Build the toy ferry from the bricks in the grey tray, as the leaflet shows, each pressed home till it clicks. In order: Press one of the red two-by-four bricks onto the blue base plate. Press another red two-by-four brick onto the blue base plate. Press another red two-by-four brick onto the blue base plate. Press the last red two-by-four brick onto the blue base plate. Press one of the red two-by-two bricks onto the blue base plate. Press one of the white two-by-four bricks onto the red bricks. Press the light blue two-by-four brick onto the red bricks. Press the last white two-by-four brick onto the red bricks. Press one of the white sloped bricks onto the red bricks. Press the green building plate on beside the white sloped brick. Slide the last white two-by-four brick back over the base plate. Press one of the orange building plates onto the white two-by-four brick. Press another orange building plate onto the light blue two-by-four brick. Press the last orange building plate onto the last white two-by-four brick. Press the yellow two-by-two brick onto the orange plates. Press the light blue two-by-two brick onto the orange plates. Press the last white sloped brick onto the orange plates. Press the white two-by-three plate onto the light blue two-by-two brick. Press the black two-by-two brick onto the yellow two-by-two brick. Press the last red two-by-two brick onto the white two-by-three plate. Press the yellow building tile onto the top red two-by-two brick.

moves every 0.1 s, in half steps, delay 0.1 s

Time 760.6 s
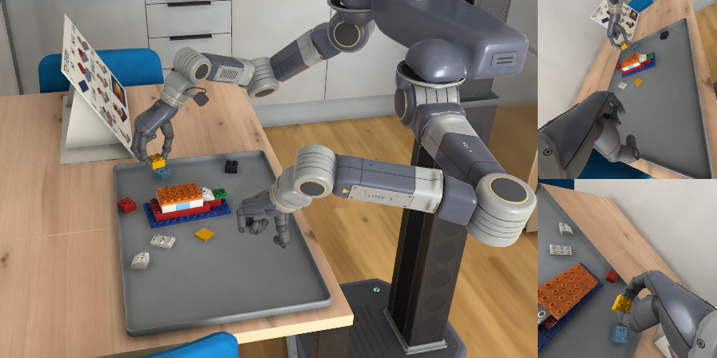C533 R432698581500600500413500450026t515527624i523568625m506568625r490542556l478541551e493678658 L497688494500600500576500435026t516482607i517425608m507457574r490460566l479461560e591646461

R532500408499526502500
R529504416499522502500
R520514444500512500500
R512524474500504500500
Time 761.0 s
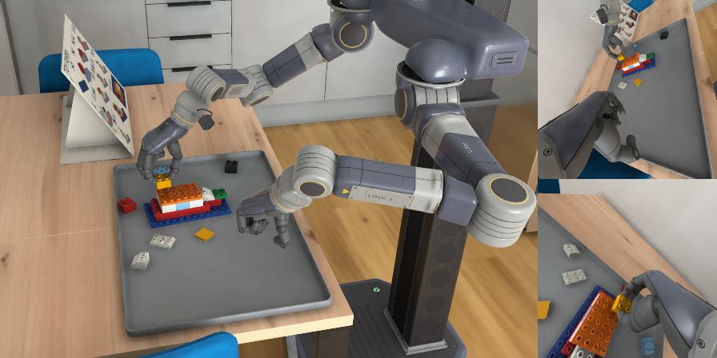C533 R439699562500600500406500466026t515527624i523568625m506568625r490542556l478541551e488677642 L497688493500600500576500435026t516482607i517425608m507457574r490460566l479461560e591646461

R506520492e502502497
R502512501
R501506503
hold
